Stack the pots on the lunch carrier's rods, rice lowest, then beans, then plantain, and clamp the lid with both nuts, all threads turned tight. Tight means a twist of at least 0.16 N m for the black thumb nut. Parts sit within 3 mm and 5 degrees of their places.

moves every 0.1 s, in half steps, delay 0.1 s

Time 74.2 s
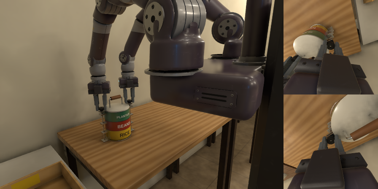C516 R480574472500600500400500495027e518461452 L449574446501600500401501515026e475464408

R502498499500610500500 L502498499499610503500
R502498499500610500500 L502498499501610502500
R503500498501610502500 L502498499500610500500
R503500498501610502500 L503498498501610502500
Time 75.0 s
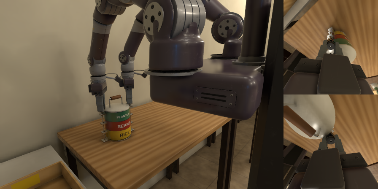C516 R480574472500600500504500600027e518461452 L449574446500600500524500597026e475464408

R503500498500610500500 L503498498498610501500
R503500498500610500500 L502498496498610501500
R503500498500610500500 L502498496500608500500
R502500496500610500500 L502498496499608503500
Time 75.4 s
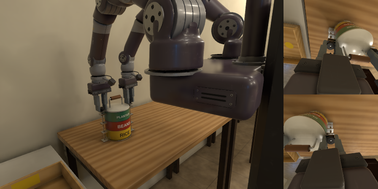C516 R480574472500600500577500564027e518461452 L449575446500600500588500548026e475464408

R502500496500610500500 L502500496499610503500
R502500496500608500500 L502500496499610503500
R502500496500608500500 L501500497499610503500
R502500496500610500500 L501500497499610503500
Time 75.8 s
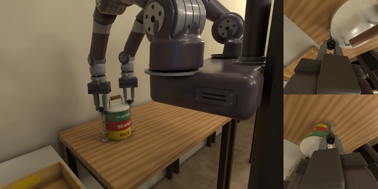C516 R480574472501600500599499487027e518462452 L450575446500600500595500468026e475465408

R502500496500610500500 L501500497501610502500
R502500496500610500500 L501500497501610502500
R502500496500610500500 L501500497499610503500
R501500497500610500500 L501500497501610502500
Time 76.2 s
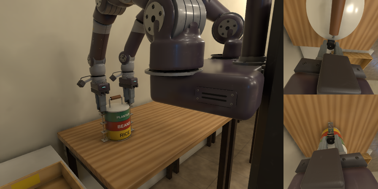C516 R480574472500600500549500413027e518462452 L450575446500600499530499405026e475465408

R501500497500608500500 L501500497501606502500
R501500497501596502500 L501500497501594502500
R501500497500572500510 L501500497501574502510
R501500497500514500509 L501500497501514502500
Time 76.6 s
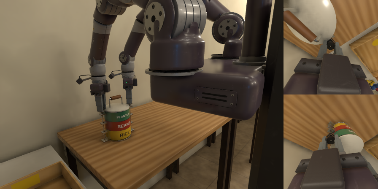C516 R480574472500600500486500401027e518462452 L450575446500600500467500406026e475465408

R501498497501454502500 L501500497503452501500
R502496499500414500500 L500496500502414499500
R502498499500396500500 L502496499500396500500
R502498499500392500500 L502498499500392500500
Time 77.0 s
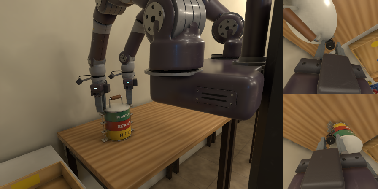C516 R480574472500600500525499403036e518462452 L449575446500600500505500400036e475465408

R502498499500390500500 L502498499500392500500
R502498499500390500500 L502498499500390500500
R502498499500392500500 L502498499502390499500
R502498499500390500500 L502498499502390499500
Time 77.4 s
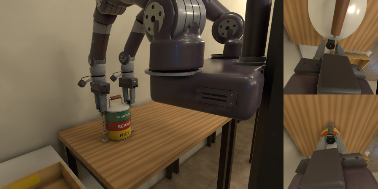C516 R480574472501600500588499453036e518462452 L449575446500600500577500436036e475465408

R501498497500390500500 L501498497500390500500
R501498497500390500500 L502498496500390500500
R502498499500390500500 L503498498502392499500
R502498499500392500500 L502498499502392499500
